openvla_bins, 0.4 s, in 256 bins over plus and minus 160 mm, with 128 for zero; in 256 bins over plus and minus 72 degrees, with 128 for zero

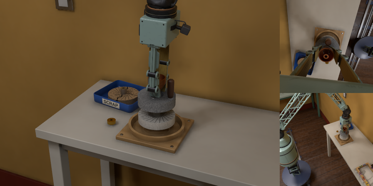R 57 -15 1178, -1 87 50, -40 45 -80, 50. Camera 661, -1 -90 -44

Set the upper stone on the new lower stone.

128 151 139 128 128 128 48
